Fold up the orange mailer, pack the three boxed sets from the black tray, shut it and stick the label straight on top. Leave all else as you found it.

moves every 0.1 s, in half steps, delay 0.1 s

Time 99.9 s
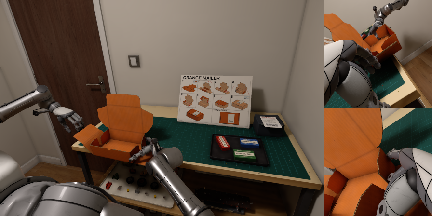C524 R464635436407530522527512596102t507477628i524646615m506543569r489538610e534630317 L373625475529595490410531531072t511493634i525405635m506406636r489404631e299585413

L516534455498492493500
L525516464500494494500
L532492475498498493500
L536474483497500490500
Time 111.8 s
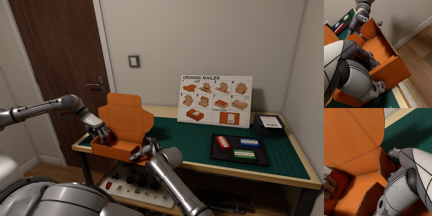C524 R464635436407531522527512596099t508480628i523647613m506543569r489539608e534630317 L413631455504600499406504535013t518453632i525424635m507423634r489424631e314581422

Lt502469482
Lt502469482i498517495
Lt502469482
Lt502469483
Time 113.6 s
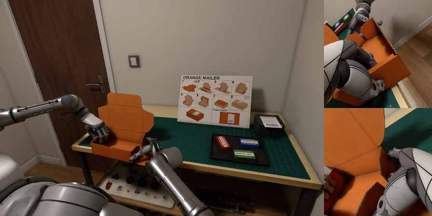C524 R464635436407531522527512596099t508480628i523647613m506543569r489539608e534630317 L413631455504600499406504534005t519450632i524431633m507429632r489429630e314581422

Lt501469483
Lt501469483r500503500
Lt500469483m500503499r500501500
Lt500469483
Lt500469483r499500500
Lt500469483
Lt500469483r500501500
Lt499469483
Lt499469483
Lt499470483
Lt499470483
Lt499470483i498513496
Lt498470483
Lt498470483m500504498
Lt498470483
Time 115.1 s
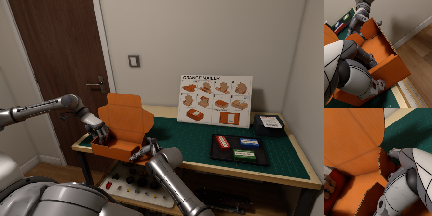C524 R464635436407531522527512596099t508480628i523647613m506543569r489539608e534630317 L413631455504600499406504534004t519450632i524431634m506430632r489429631e314581422

Lt498470483
Lt498470483i499512496
Lt497470483
Lt497470483
L510498495t497470483r500501499
L510496495t497470483
Lt496471483
L510496495t496471483r500504499
L510496495t496471483
L510496497t496471484
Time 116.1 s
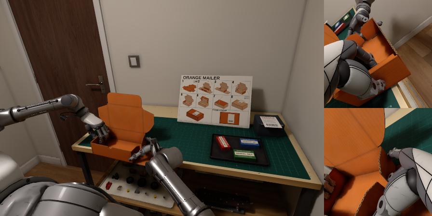C524 R464635436407531522527512596099t508480628i523647613m506543569r489539608e534630317 L413631455504600499406504534004t519451632i524431634m506430632r489430630e314580422

L508496496t496471484m500504498r500502499
Lt496471484
Lt496471484
Lt496471484r500503499
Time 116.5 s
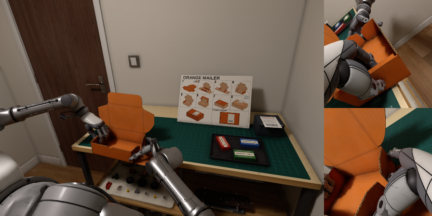C524 R464635436407530522527512596100t508480628i523647613m506543569r489539608e534630317 L413630455504600499406504535004t519450632i524431634m506430632r489430630e314580422

Lt496471484r500504499
Lt496471484i499511496
Lt496471484
Lt496471484r500503499
Lt496471484
Lt496471484
Lt496471484
Lt496471484i499511497
Lt496471484
L508502496t496471484
L508508496500500500500t496469483i499512496m500506497r500505498
L510514495501500503500t496469483
L510518495501500504500t496469483
L512520496502500505500t496468483
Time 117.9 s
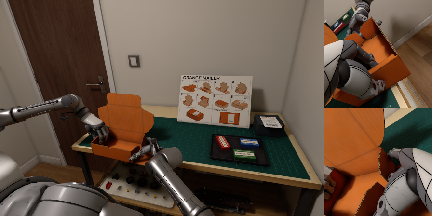C524 R464635436407531522527512596099t508480628i523647613m506543569r489539608e534631317 L413632455502600499406503535004t518451632i525432634m507431631r489431629e315581423

Rr500499502 L512520496504500508500t496468482m500505498
Rr501497502 L513524494504500512500t505464479i498516494m500503501r500501501
Rr501495501 L515530495505500521500t505464479
Rr501495500 L515534493509500529500t505464479
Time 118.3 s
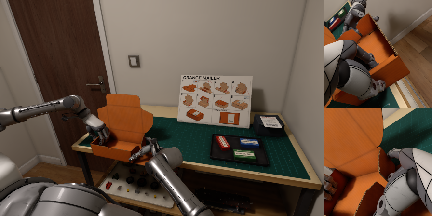C524 R464635436407531522527512596099t508480628i523647613m506543569r489539610e534630318 L413633455496600502406495534004t518451632i525432634m507431632r489431630e318579424

Rr501495499 L517536493510500533500t505463478r500503500
Rr501496498 L515532493510500531500t505463478r500501500
L513528494506500519500t505462478r500499500
L508526496t505461477r500496501
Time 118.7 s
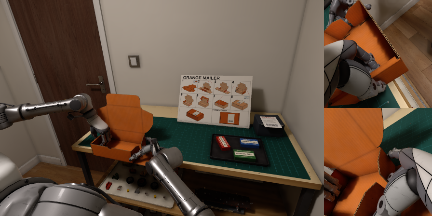C524 R464635436407531522527512596099t508480628i523646613m506543569r489537611e534630318 L414635454475596509409474533004t518454634i524435632m507433632r489432630e325576427

Lt505460477r500497501
L506524496t505460477r500501500
Lt503471486i499509498
L506522496499502497500t501491497i500503500m500501500r500501500
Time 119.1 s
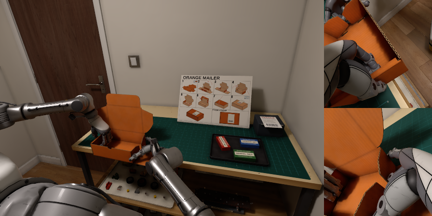C524 R464635436407531522527512596099t508480628i523646613m506543569r489537611e534630318 L414635454475596509409473533004t518454634i524435632m507433632r489431631e326576427

L506518496496502492500t500500499i500499500m500499500r500499500
L505512498495500490500t500500499r500497500
L505500498496500488500i500498500m500498500
L503496497498500489500t500498499i500498500m500498500r500497500
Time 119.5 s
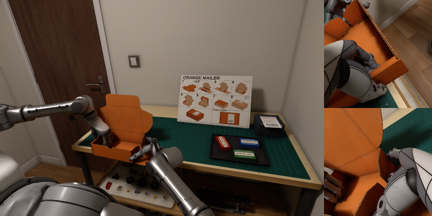C524 R464635436407531522527512596099t508480628i523646614m506543569r489535610e534630318 L415637454481598507408480534011t517460635i524434632m507432632r489429631e323579426

L501494498498500489500t500498499i500496500m500496500r500496500
L503494499496500488500t500499498
L503496499495500490500i500498500m500498500r500499500
Lt501497498i500501500m500501500r500501500
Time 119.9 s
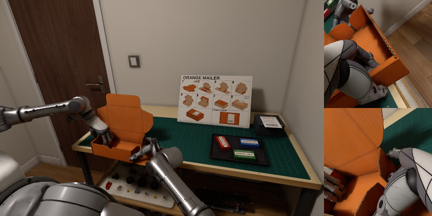C524 R464635436407530522527512596099t508480628i523646614m506543569r489536610e534630318 L415636454489599504407488534017t516462634i524430632m507428632r489425631e320580425

L501498498t501496499i500502500m500502500r500502500
Lt501495499i500503500m500503500r500502500
L501498498i500503500m500503500r500503500
L501490498501500498500t501495499i500503500m500503500r500502500
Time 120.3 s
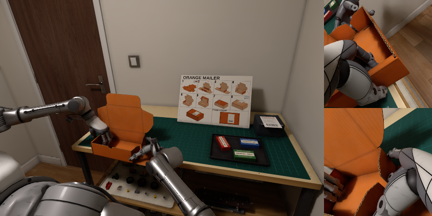C524 R464635436407530522526512596099t508480628i523646614m506543569r489536610e534630318 L415636454490599504407489534013t517462634i524433632m507431632r489428631e320580425

L501462498499500496500t501494499i500503500m500503500e499476504
L500432500498500495500
L497418501498500495500t501494499i500503500m500501500
L492428504498498495500
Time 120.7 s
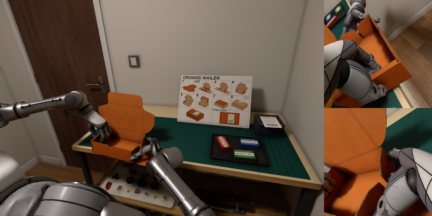C524 R464635436407530522526512596099t508480628i523646613m506543569r489536611e534630318 L415624454493600503406493535008t517459634i524435632m507434632r489429631e318574425

L482466511497496497500
L474502514499494497500i499505498
Rr500504499 L482522511t499507501i500497501m500498501r500499500
Rr499507501 L492522504500498500500t498512501i500493502m500496502r500499501
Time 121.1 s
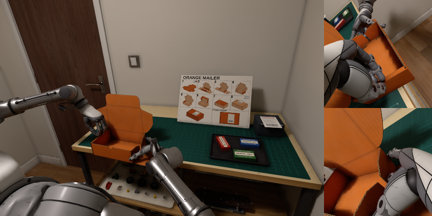C524 R464635436407531522527512596098t508481629i523646614m506543569r489536610e534630318 L411622456495600502405495532005t517457633i524438632m507434632r489429631e315573424

Rr499508501 L500520500t498513501i501492503m500496502
Rr500508501 L500522500i501492503m500494503
Rr501507502 L500524500i501491503r500499501
Rr501505505 Li501489504m500492504
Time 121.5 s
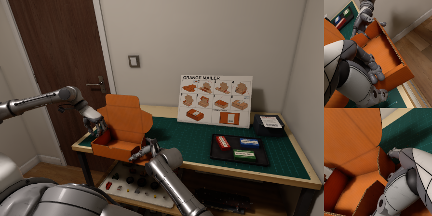C524 R464634435407530523527512596097t508482629i522647613m506543569r489541607e533631318 L411622456497600503405496531018t515469634i524437632m506434632r489429631e315574424

Lt500501500i502487504m500491505r500498501
Li502486504m500491505
Li502485504m500490505
L500518500i502484504
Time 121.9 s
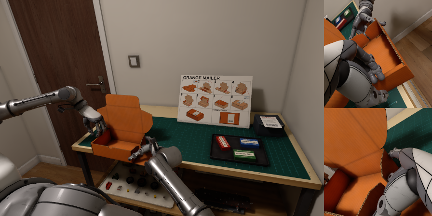C524 R463634436408531522526510596099t508481629i522647612m506543569r490541610e534630318 L411622456497600503405496531019t515470634i524436633m506433633r489428631e315574424

L500494500i503483504m500489505
L503468499497498508500i503482504m500489505
L501448496499494515500r500500499
L496440494503488522500i500502500m500502499
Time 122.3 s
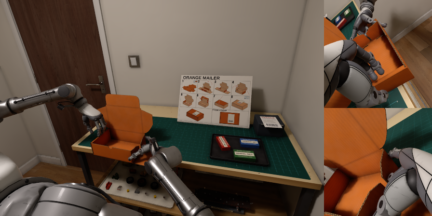C524 R463634436408532522526510596099t508480628i523647613m506543569r490540609e534630318 L411616456492600502405492530034t515470634i527418637m506422638r489427632e316570424

L492450493505484529500i498509498m500506497
L493464491504482531500i498510498m500506497e526448511
L496470492503482533500e532454511
L498472493503482533500e535456510
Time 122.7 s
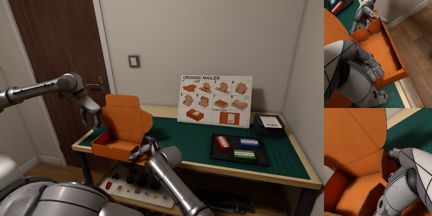C524 R463634436408532522526510596099t508480628i523647613m506543569r490540610e534630318 L408607454470595502406470517026t515470634i525428635m506428635r489427631e320559426

L501474492503482533500
L501472492504482531500
L505472491504484531500
L507472492503484533500
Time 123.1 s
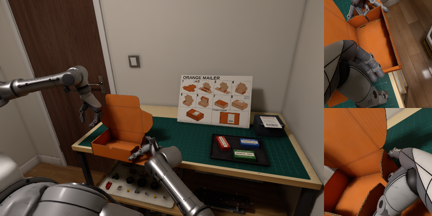C524 R463634436408532522526510596099t508480628i523647613m506543569r490540610e534630318 L406601452449586499414449504026t515470634i525428635m506428635r489427631e329551428

L509474493503482533500
L508478494505484529500
L506486496502490518500
hold
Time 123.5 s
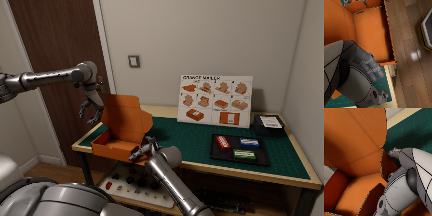C524 R463634436408531522526510596099t508480628i523647613m506543569r490540610e534630318 L407596451434575494426433494026t515470634i525428635m506428635r489427631e339546430

hold
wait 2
L502502501
L502504501
hold
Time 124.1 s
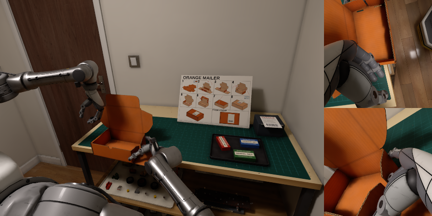C524 R463634436408532522526510596099t508480628i523647613m506543569r490540610e534630318 L407596451433574494426433494026t515470634i525428635m506428635r489427631e339546430

hold
Li500498500m500501500r500501500
Lt503481498i500488500m500513497r499513498
Lt506467489i499482502m499516493r499516494
Lt508461480i499482501m499516492r499516493
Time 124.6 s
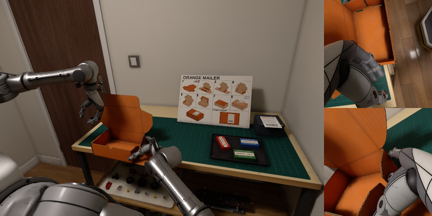C524 R463634436408532522526510596099t508480628i523647613m506543569r490540610e534630318 L407596451433574494426433494018t517462634i525422636m506434634r488434630e339546430

Lt508464476i500482500m499515491r500515492
Lt507471472i501482498m500514490r501514491
Lt506479477i501482497m500513489r502513490
Lt503488486i501482496m500512489r502512489
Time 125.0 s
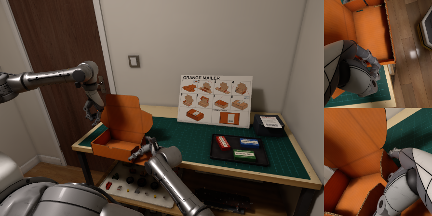C524 R463634436408532522526510596099t508480628i523647613m506543569r490540610e534630318 L407596451433574494426433494000t526417605i525398636m505454622r488454619e339546430

Li501482495m500511488r502511489
Lt500499498i501483493m500510487r501510488
Li501484493m500509487r501509488
Lt500500499i501487493m500506489r501508487
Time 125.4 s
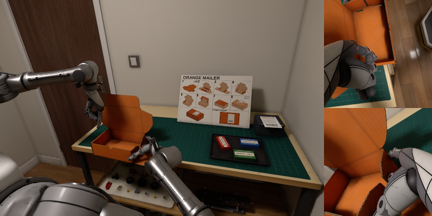C524 R463634436408532522526510596099t508480628i523647613m506543569r490540610e534630318 L407596451433574494426433494000t529410595i526376629m505468606r490467605e339546430

Li501487492m500503492r501507488
L504506501i501493495m500500494r500504490
L512538502i501493495m500499495r500501493
L523574502500502500500i501493495m500499495r500499494
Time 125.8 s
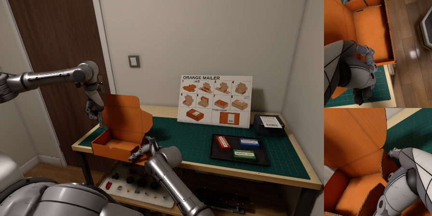C524 R463634436408532522526510596099t508480628i523647613m506543569r490540610e534630318 L407597451434575494426433494000t529410595i527363622m505472595r491475590e340548430

L529592502i500494495m500499495r500499495
L527592501500502500500i500494495m500499495r500499495
L523584500500502500500i500494495m500498495r500498495e520544505
L517572500i501494495m500498495r500498495e516538503
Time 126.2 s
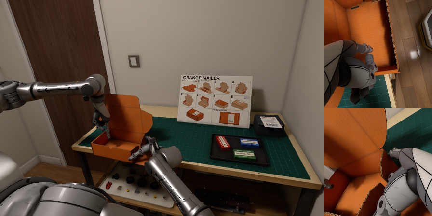C524 R463634436408532522526510596099t508480628i523647613m506543569r490540610e534630318 L413616451433574495426433495000t529410595i527357618m505470589r491474583e345558432

Re492512493 L511554500i501494494m500498495r500498495e510528501
L504536499i501494494m500498495r500498495
L499524502i501495494m500498495r499498495
L501520503i501495494m500498496r499498496
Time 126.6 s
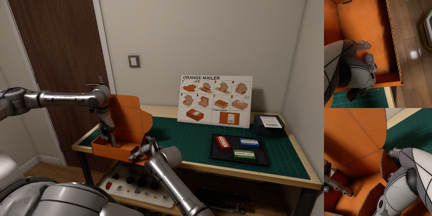C524 R463634436408532522526510596099t508480628i523647613m506543569r490540610e534631318 L414626451433574495426433495000t529410594i528349610m505468583r491471577e346563432

L502522501i501495494m501497496r499497496
R503528497 L500526500i500495493m501497495r500497496
R503516497 L500528500i499495493r500497496
R505502498 Lm500498495r500497496
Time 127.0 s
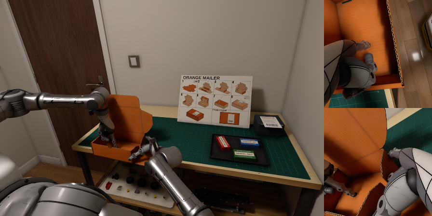C524 R463634436408532522526510596098t508481629i522647612m506543569r490541610e534630318 L414628451436577496423436495000t529409594i529350610m506465580r490467571e344564432

R522490493 Li498492490m500498495r500497496
R539480484495502507500r501494498 L499522497499500515500i497488486m500497495r500497497
R545478467499498496500r502491496 Li495488486r499496497
R540482452501494484500 Li494488487m500497496r499496497
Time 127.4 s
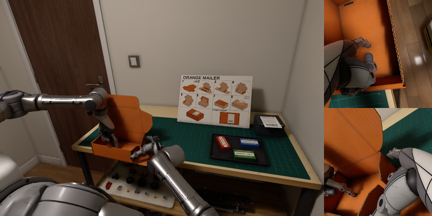C524 R469631433407530522526513596094t508485630i523646614m506543569r490541611e539625314 L415629452439579496421438496000t529409593i529351609m505463577r490464567e342565431

R527492446502490477500r499498498 Lm500497496r499496497
R513498464501490484500r498502501 Li496496497m501497496
Rr498503501 Li498500501m501497496
Rr499502501 Li502504506m501497496
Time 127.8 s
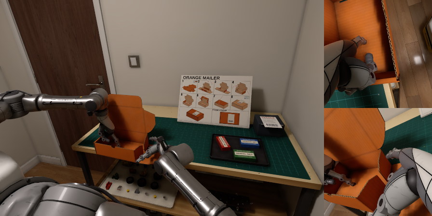C524 R474629424411542517523508597094t508485630i523646614m506543569r489537609e546617309 L415629451438578496422438496000t529409594i526342600m506460573r489459563e343565432

R500500500500500500500 L500500500500500500500i504507509m500497497
L498500499i506510511m500498497
Li508505505
Li506498496
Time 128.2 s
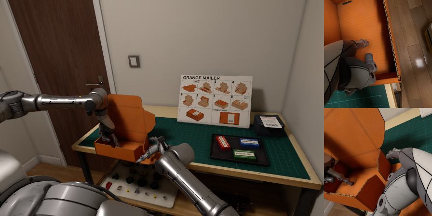C524 R474630425411542517522509597094t508485630i523646614m506543569r489538609e546617308 L416630452440580496420440496000t529409594i530347608m506457570r489459563e342565431

R497498497 Li504496493
Li499495493
R496500492501498496500 L495508496500500511500i495495493
R496502480501496490500 L492514493500500517500i490496495
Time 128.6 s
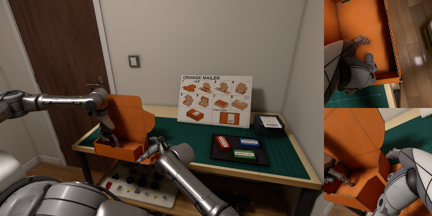C524 R474629424411542517522508597094t508485630i523646614m506543569r489538609e546617308 L415629452438579496422438496000t529409594i534344602m506457569r489459563e343565431

R502502463503492480500 L492518493500498517500i487500501
R510502453505488472500 Li486504506
R512502447505484468500 L496520501500498513500i487504506r501501500
R513502445505484468500 Li489506507
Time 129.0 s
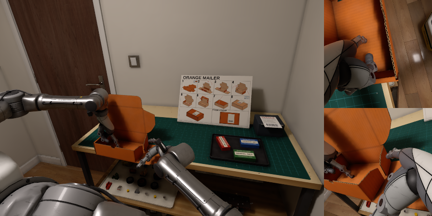C524 R475630415418556513517502599094t508485630i523646614m506543569r489538609e550610303 L414629450437577496423437497000t529409594i528341600m506457569r489459563e343565431

R513498443505484468500 Li491511511
R513496443505484468500 Li494508509
R515494446505484468500 Li496508509r499499500
R514494448505486468500 Li498509509
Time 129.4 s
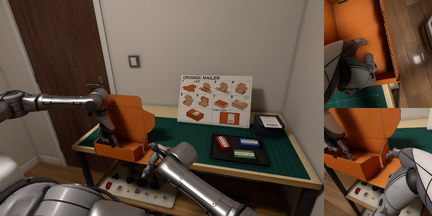C524 R479631403432573507505495600094t508485630i523646614m506543569r489538609e555598296 L415629450438578497422438498000t529409594i527343603m506457569r490460563e343565431

R507496462503490478500 Li500507507
R501498484501494490500 L489518500i501506506
Li501508508
Li500511511
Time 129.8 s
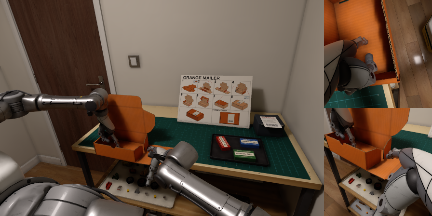C524 R481630396443582505499492600094t508485630i523646614m506543569r489538609e557593293 L415629451438578496422438496000t529409594i530343602m506457569r489459563e343565431

Li498512512
Li497511511
R496498501 Li495509510
R493498502 Li494507508
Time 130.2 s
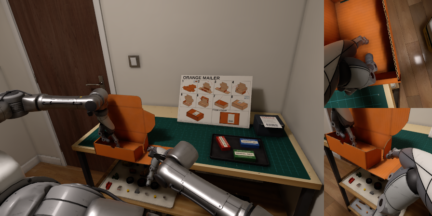C524 R481630396442582505498493600094t508485630i523646614m506543569r489538609e557593293 L415629451438578496422438496000t529409594i530344602m506457569r489459563e343565431

Li494505507
Li493505507
Li493507508
Li493509510
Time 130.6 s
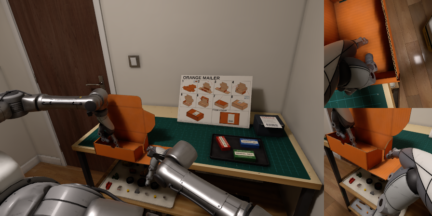C524 R480630396442582505498493600094t508485630i523646614m506543569r489538609e557593293 L414629451437578496422437496000t529409594i529342602m506457569r489459563e343565431

Rt498487495i506509491r501494491 Li494505506
Rt499496499r502491488
Rt501509504r502491488 Li495503503
Rt502516505r502493487 Li496500500
